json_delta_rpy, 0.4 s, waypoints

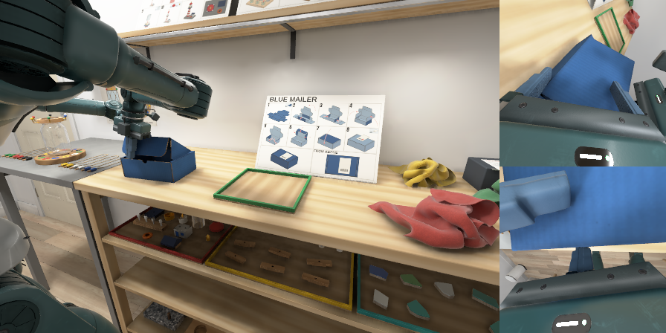R 416 105 97, -10 24 -97, 8 -97 -25, 0. L 542 128 113, 4 -82 -56, -72 -41 56, 110. Base. Camera -132 -590 321, 86 39 -34, 40 -91 -3

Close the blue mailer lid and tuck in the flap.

{"right": {"position": {"x": 23.9, "y": 2.3, "z": 8.8}, "rotation": {"roll": 1.7, "pitch": -11.4, "yaw": -3.3}}, "left": {"position": {"x": -4.3, "y": -0.6, "z": -7.6}, "rotation": {"roll": 1.0, "pitch": -0.2, "yaw": -0.9}}}
